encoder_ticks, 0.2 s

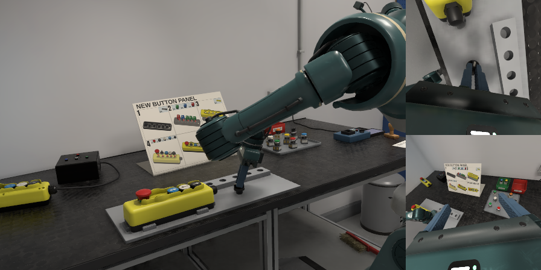R joints 24 73 13 136 -102 70 26, 428 -273 435, 82 35 -44, 39 -92 -1, 110. L joints 55 34 -77 103 -135 97 119, 448 171 47, 18 24 -95, 81 -58 0, 8. Torso joints 438. Base. Camera -307 857 459, 78 -58 -24, -60 -79 -7
2319,2877,2197,3600,890,2842,2348,110,2674,2437,1169,3218,515,3152,3406,8,438,0,0,2048

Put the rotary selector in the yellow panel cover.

2318,2877,2198,3601,890,2842,2349,110,2685,2447,1180,3233,534,3164,3396,0,438,0,0,2048
